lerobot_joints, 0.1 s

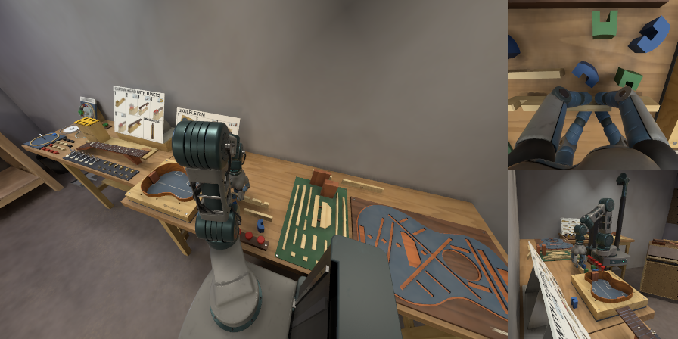R joints 51 24 -3 140 0 43 -31, 224 -366 47, 0 0 -100, 71 -71 0, 15, tips 0 -17 156, 17 0 157, 0 17 157, -17 0 157. Torso joints 576. Base. Head -69 43. Camera -31 85 694, 26 -68 -68, -94 -35 0
{"j1.pos": 51.4, "j2.pos": 24.0, "j3.pos": -3.5, "j4.pos": 140.1, "j5.pos": 0.2, "j6.pos": 43.2, "j7.pos": -30.5, "grip.pos": 9, "thumb_x.pos": 0.0, "thumb_y.pos": -16.9, "thumb_z.pos": 156.2, "index_x.pos": 17.2, "index_y.pos": 0.0, "index_z.pos": 156.5, "middle_x.pos": 0.0, "middle_y.pos": 16.8, "middle_z.pos": 156.6, "ring_x.pos": -17.0, "ring_y.pos": 0.0, "ring_z.pos": 157.0, "t1.pos": 576.5, "forward.pos": 0.0, "left.pos": 0.0, "turn_left.pos": 0.0, "pan.pos": -69.3, "tilt.pos": 43.1}

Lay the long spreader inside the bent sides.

{"j1.pos": 50.2, "j2.pos": 23.9, "j3.pos": -9.4, "j4.pos": 135.0, "j5.pos": 0.3, "j6.pos": 54.4, "j7.pos": -29.4, "grip.pos": 0, "thumb_x.pos": 0.0, "thumb_y.pos": 6.4, "thumb_z.pos": 141.5, "index_x.pos": -16.6, "index_y.pos": 0.0, "index_z.pos": 131.4, "middle_x.pos": 0.0, "middle_y.pos": -20.1, "middle_z.pos": 130.6, "ring_x.pos": 19.3, "ring_y.pos": 0.0, "ring_z.pos": 130.7, "t1.pos": 576.5, "forward.pos": 0.0, "left.pos": 0.0, "turn_left.pos": 0.0, "pan.pos": -69.2, "tilt.pos": 43.1}
